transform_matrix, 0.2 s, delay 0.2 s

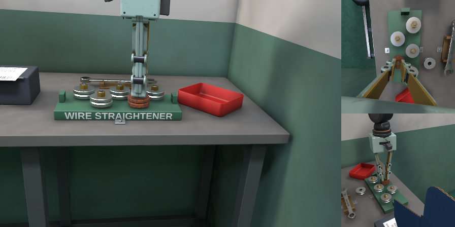R 845 421 76, 0 0 -100, 15 99 0, 18. Camera 789 -317 307, 17 91 -37, 99 -16 7
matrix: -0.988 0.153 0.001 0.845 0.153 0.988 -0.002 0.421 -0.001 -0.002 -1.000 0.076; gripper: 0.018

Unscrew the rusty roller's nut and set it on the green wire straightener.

matrix: -0.863 -0.506 0.002 0.845 -0.506 0.863 -0.001 0.421 -0.001 -0.002 -1.000 0.076; gripper: 0.014
